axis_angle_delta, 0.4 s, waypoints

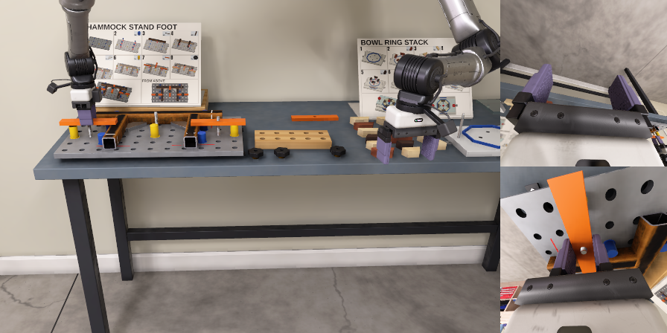R -159 -676 94, 0 0 -100, -99 16 0, 30. L 446 50 180, 0 0 -100, 0 -100 0, 94. Base. Camera 1278 -462 593, -88 18 -44, 20 98 0

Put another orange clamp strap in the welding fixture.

right position: 0.0 -0.2 -0.6; rotation: -0.12 0.69 -0.71 0.4; gripper: 0.1
left position: 0.0 0.0 0.1
base: 0.0 0.0 0.0
